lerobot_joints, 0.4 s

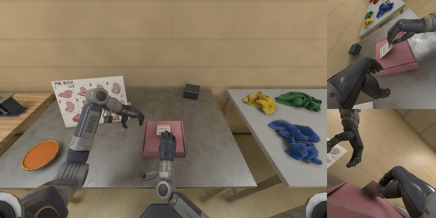R joints -13 -9 -36 89 -119 -55 116, 455 1 117, 92 3 -39, 39 -9 92, 0, tips 15 43 124, 20 53 125, 4 54 125, -12 51 120, -27 51 110. L joints 33 44 -37 88 58 -100 -46, 501 162 144, -2 5 -100, -34 94 5, 60, tips 15 -9 124, 21 -84 126, 4 -85 125, -12 -85 121, -27 -87 109. Torso joints 589. Base. Head 0 45. Camera 114 1 653, 71 0 -71, 0 -100 0
{"right_j1.pos": -13.0, "right_j2.pos": -9.0, "right_j3.pos": -35.7, "right_j4.pos": 89.1, "right_j5.pos": -118.8, "right_j6.pos": -55.4, "right_j7.pos": 116.2, "right_grip.pos": 0, "right_thumb_x.pos": 14.7, "right_thumb_y.pos": 43.3, "right_thumb_z.pos": 123.6, "right_index_x.pos": 19.7, "right_index_y.pos": 53.4, "right_index_z.pos": 125.0, "right_middle_x.pos": 4.3, "right_middle_y.pos": 54.0, "right_middle_z.pos": 124.7, "right_ring_x.pos": -12.4, "right_ring_y.pos": 50.8, "right_ring_z.pos": 120.4, "right_little_x.pos": -27.5, "right_little_y.pos": 51.2, "right_little_z.pos": 109.6, "left_j1.pos": 32.7, "left_j2.pos": 44.5, "left_j3.pos": -37.5, "left_j4.pos": 87.7, "left_j5.pos": 58.5, "left_j6.pos": -100.2, "left_j7.pos": -46.4, "left_grip.pos": 63, "left_thumb_x.pos": 15.1, "left_thumb_y.pos": -8.9, "left_thumb_z.pos": 124.4, "left_index_x.pos": 20.6, "left_index_y.pos": -84.1, "left_index_z.pos": 125.8, "left_middle_x.pos": 4.4, "left_middle_y.pos": -84.7, "left_middle_z.pos": 125.3, "left_ring_x.pos": -12.1, "left_ring_y.pos": -85.4, "left_ring_z.pos": 121.2, "left_little_x.pos": -27.4, "left_little_y.pos": -87.3, "left_little_z.pos": 108.9, "t1.pos": 589.3, "forward.pos": 0.0, "left.pos": 0.0, "turn_left.pos": 0.0, "pan.pos": 0.0, "tilt.pos": 45.0}

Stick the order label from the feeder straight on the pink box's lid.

{"right_j1.pos": -14.6, "right_j2.pos": -9.4, "right_j3.pos": -35.2, "right_j4.pos": 83.2, "right_j5.pos": -124.7, "right_j6.pos": -60.8, "right_j7.pos": 123.8, "right_grip.pos": 0, "right_thumb_x.pos": 16.8, "right_thumb_y.pos": 59.8, "right_thumb_z.pos": 116.7, "right_index_x.pos": 19.6, "right_index_y.pos": 42.4, "right_index_z.pos": 120.2, "right_middle_x.pos": 4.6, "right_middle_y.pos": 48.2, "right_middle_z.pos": 121.8, "right_ring_x.pos": -12.4, "right_ring_y.pos": 51.3, "right_ring_z.pos": 120.4, "right_little_x.pos": -27.6, "right_little_y.pos": 51.5, "right_little_z.pos": 109.6, "left_j1.pos": 32.7, "left_j2.pos": 44.5, "left_j3.pos": -37.5, "left_j4.pos": 87.7, "left_j5.pos": 58.5, "left_j6.pos": -100.2, "left_j7.pos": -46.4, "left_grip.pos": 63, "left_thumb_x.pos": 14.5, "left_thumb_y.pos": -8.9, "left_thumb_z.pos": 124.4, "left_index_x.pos": 21.4, "left_index_y.pos": -84.1, "left_index_z.pos": 126.0, "left_middle_x.pos": 4.4, "left_middle_y.pos": -84.9, "left_middle_z.pos": 125.3, "left_ring_x.pos": -12.3, "left_ring_y.pos": -86.0, "left_ring_z.pos": 121.2, "left_little_x.pos": -26.6, "left_little_y.pos": -87.8, "left_little_z.pos": 108.8, "t1.pos": 589.3, "forward.pos": -0.1, "left.pos": 0.0, "turn_left.pos": 0.0, "pan.pos": 0.1, "tilt.pos": 45.0}
